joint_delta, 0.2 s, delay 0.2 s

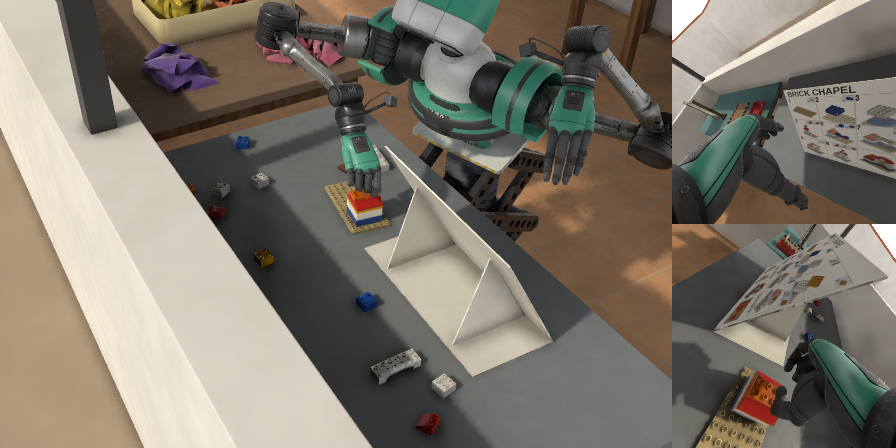R joints 127 41 -101 122 -91 48 -158, 455 26 96, 0 1 -100, 46 89 1, 13, tips 17 27 107, 18 66 108, 6 43 74, -10 40 66, -22 39 60. L joints 53 93 20 116 88 -114 43, 390 423 337, 0 0 -100, -91 -42 0, 96, tips 15 12 123, 21 -106 124, 4 -106 125, -13 -107 122, -28 -104 102. Torso joints 110. Base. Camera 1584 971 1189, -57 -53 -63, -68 73 0

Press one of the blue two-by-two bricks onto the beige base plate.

R508500512495519512492499t500500500m500500500r500500500l500500500 B500500500
